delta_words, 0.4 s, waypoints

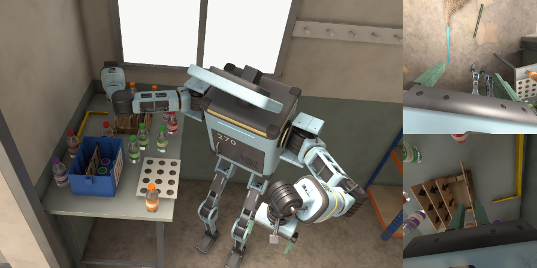R -394 1078 1451, 1 100 -1, -100 1 4, 24. L 266 878 523, 0 100 0, -85 0 52, 110. Base. Camera 1255, 5 66 75, 100 -7 0

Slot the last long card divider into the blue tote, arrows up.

R right 3 down 32 away 24 tipaway 0 L right 0 B500500500
